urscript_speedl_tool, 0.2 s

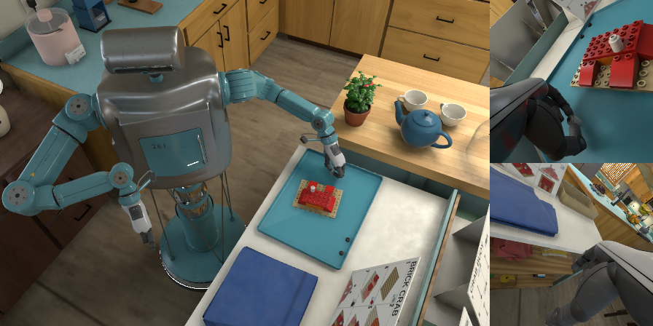R -367 1147 639, 0 100 0, 35 0 -94, 54, tips 15 0 124, 16 95 125, 6 43 74. L 271 1298 972, 1 100 -2, -55 3 84, 7, tips 17 -31 106, 18 -61 108, 6 -43 74. Base. Camera 2130, -4 78 62, 100 6 0

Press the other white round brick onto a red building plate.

speedl(in_tool([0.000, 0.000, 0.000, 0.00, 0.00, 0.00]), a=5) # right
rq_move(109) # right
set_thumb([0.000, 0.000, 0.000]) # right
set_index([0.000, 0.000, 0.000]) # right
set_middle([0.000, 0.000, 0.000]) # right
speedl(in_tool([0.000, 0.000, 0.000, 0.00, 0.00, 0.00]), a=5) # left
rq_move(251) # left
set_thumb([0.001, -0.017, 0.001]) # left
set_index([-0.001, 0.019, 0.001]) # left
set_middle([0.000, 0.000, 0.000]) # left
set_base([0.000, 0.000, 0.00])
